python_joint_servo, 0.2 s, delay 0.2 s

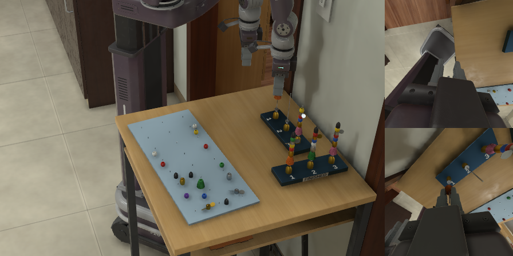R joints -11 44 30 93 -1 13 -8, 424 -123 923, 0 0 -100, 33 -94 0, 12. L joints -40 22 64 94 5 1 64, 256 24 907, -1 0 -100, 48 -88 -1, 26. Torso joints 853. Camera 889 -1619 1937, -36 71 -60, 89 46 1
right.servo_j([-0.183, 0.761, 0.529, 1.618, -0.013, 0.230, -0.138])
right.gripper.move(0.012)
left.servo_j([-0.700, 0.378, 1.117, 1.636, 0.082, 0.018, 1.115])
left.gripper.move(0.026)
torso.move(0.853)

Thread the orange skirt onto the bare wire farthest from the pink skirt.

right.servo_j([-0.186, 0.876, 0.548, 1.539, -0.020, 0.174, -0.128])
right.gripper.move(0.030)
left.servo_j([-0.700, 0.378, 1.118, 1.637, 0.083, 0.018, 1.114])
